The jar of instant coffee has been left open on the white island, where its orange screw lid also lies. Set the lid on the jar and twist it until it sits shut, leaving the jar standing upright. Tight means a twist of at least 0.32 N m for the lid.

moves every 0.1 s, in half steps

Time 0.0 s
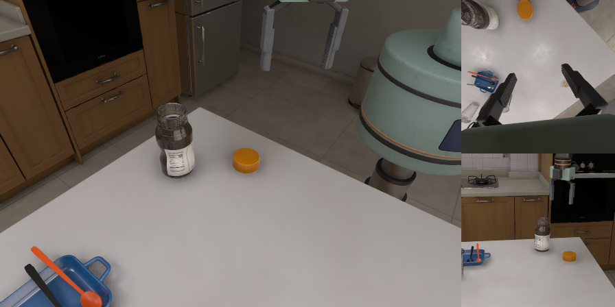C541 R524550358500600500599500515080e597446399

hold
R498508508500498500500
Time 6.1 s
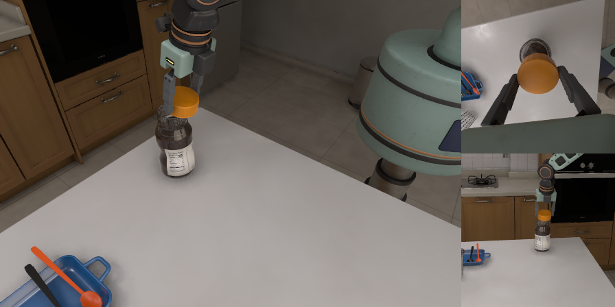C541 R477583383481597514558500581064e564474400

R496500500500500502500
hold
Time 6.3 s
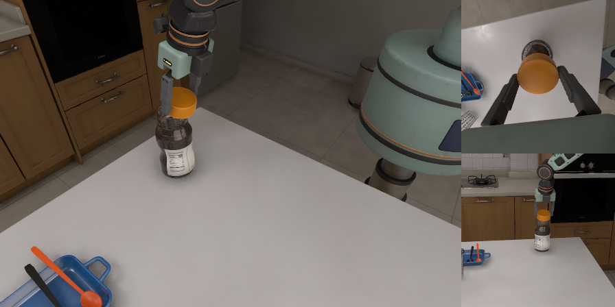C541 R476583383481597514558500582064e564475399

hold
hold
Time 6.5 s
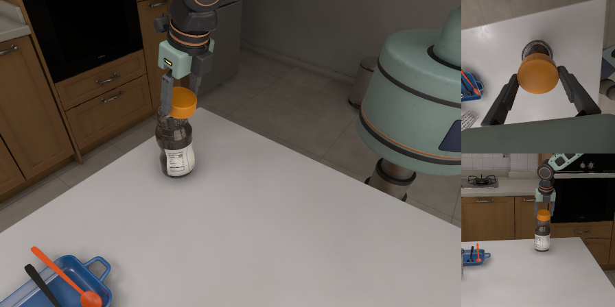C541 R476583383480597514558500581064e564474399

hold
hold
R492510508
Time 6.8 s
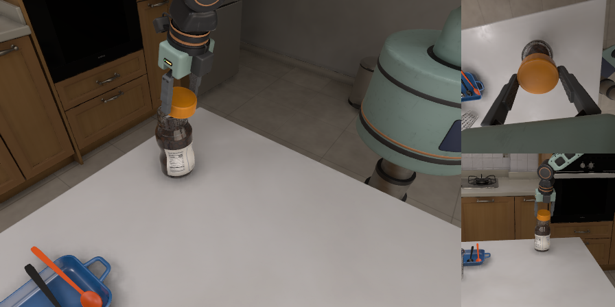C541 R476583383480597514558500581064e564474399

R484520514
R480524516
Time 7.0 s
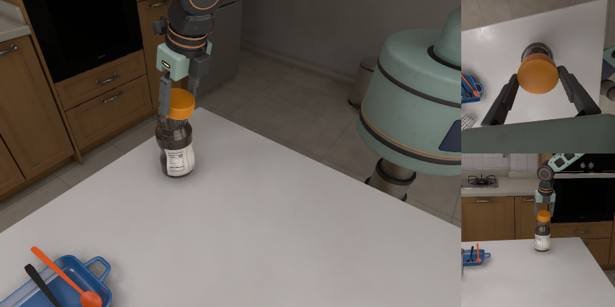C541 R475585384481597514558500581064e563476400

R480520514
R484512512498500498500
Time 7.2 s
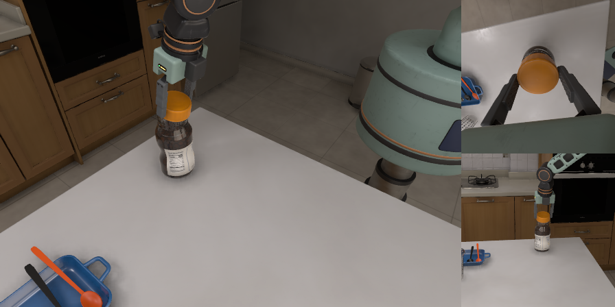C541 R473587385481597514558500581064e562478400

R486508512494500494500
R490508508488500484500
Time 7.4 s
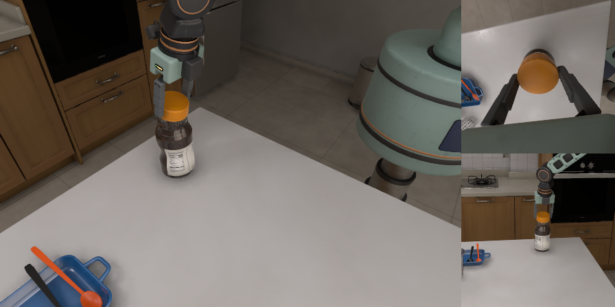C541 R472588386483598512558500581064e560479402

R494510504484500476500
R498512502482500472500
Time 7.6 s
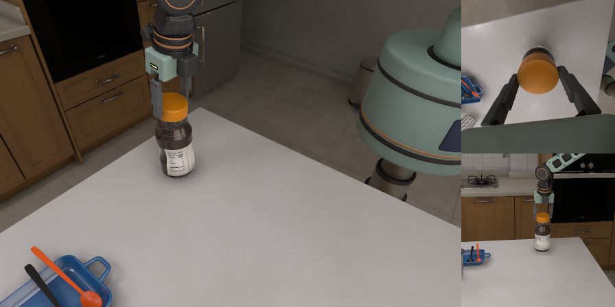C541 R472589386491599507558500581064e557482406

R500516500482500476500
R502512500488500484500
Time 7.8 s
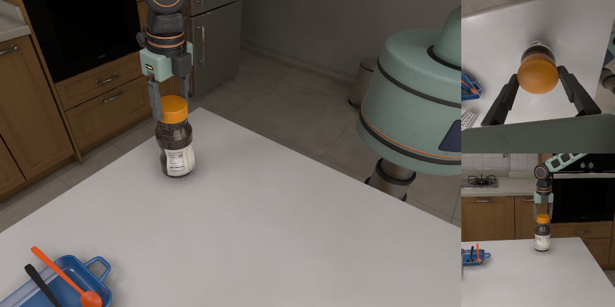C541 R472590386498600501558500581064e554486409

hold
hold
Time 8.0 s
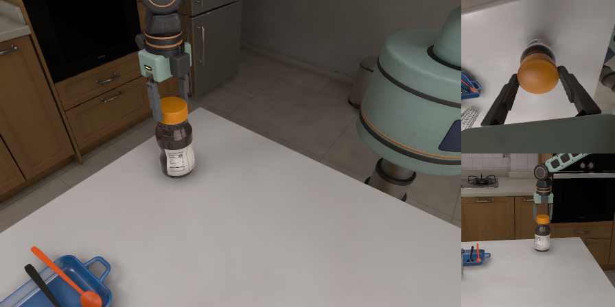C541 R472591386500600500558500581064e553488411

hold
hold
R500506500
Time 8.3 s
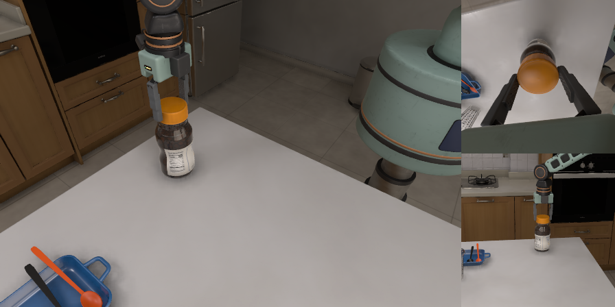C541 R472591386500600500558500581064e553488411

R500512500
R500520500500506500500
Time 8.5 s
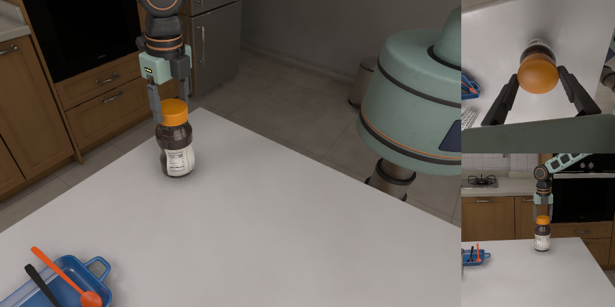C541 R472592386500600500558500581064e552488411

R500522500500516500500
R500526500500530500500
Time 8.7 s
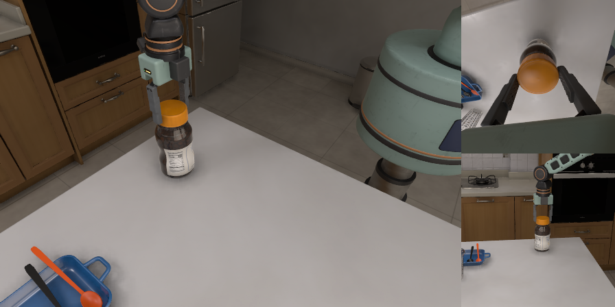C541 R472592386500600500562500578064e552489410

R502534500500542500500
R502538500500562500500
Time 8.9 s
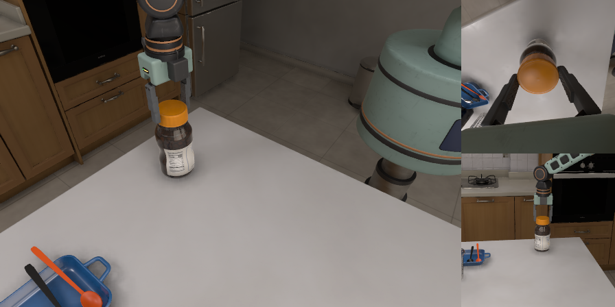C541 R472592386500600500572500569064e552490409

R502538500500582500500
R502540500500602500500
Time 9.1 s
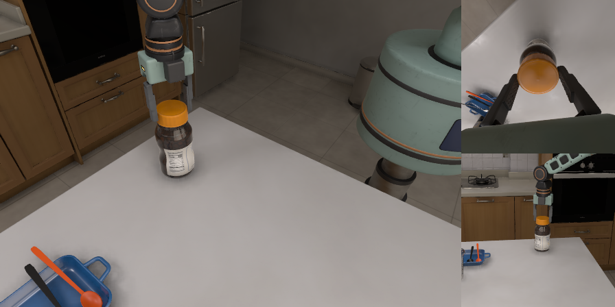C541 R472593386500600500588500548064e552490407

R502540500500616500500
R502542502500624500500
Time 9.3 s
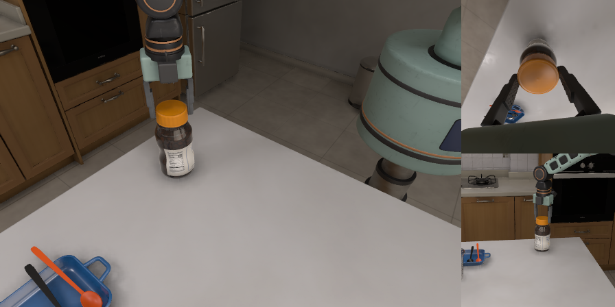C541 R472593386500600500599500514064e553490405

R502542500500626500500
R502544500500626500500
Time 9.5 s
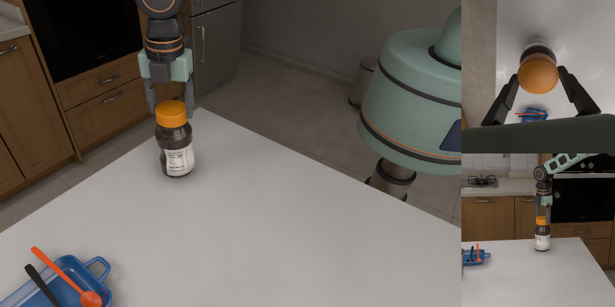C541 R472593386500600500597500476064e554490402

R500544500500626500500
R500546502500626500500
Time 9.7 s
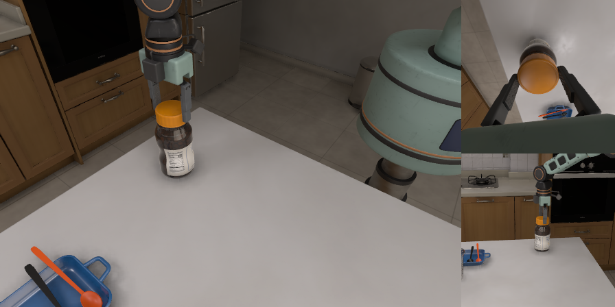C541 R472593386500600500581500441064e554491400

R500546502500626500500
R502546502500626500500
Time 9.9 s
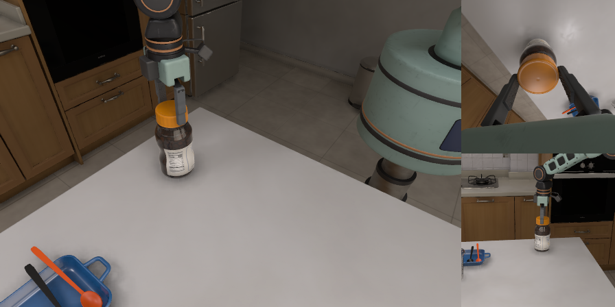C541 R472593386500600499553500415064e555492397

R502548502500626500500
R502548502500626498500
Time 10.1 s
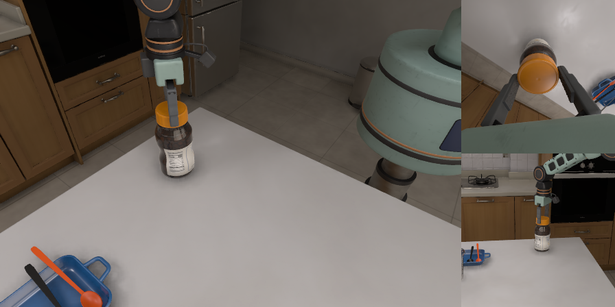C541 R472593386499600499518500402064e556492394

R502550502500626498500
R502550502500626498500
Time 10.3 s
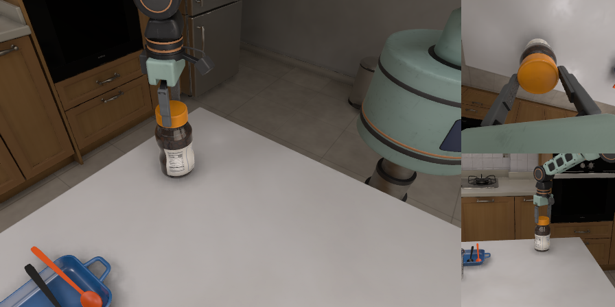C541 R472593386499600500489500401064e557493392

R502552502500626498500
R502552502500626498500
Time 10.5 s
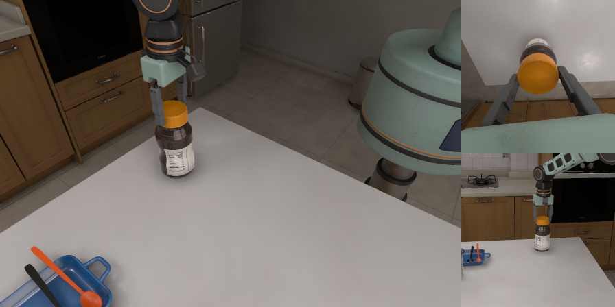C541 R472593386499600500445500417064e557494389

R502554502500628498500
R502554502500628498500e499544466
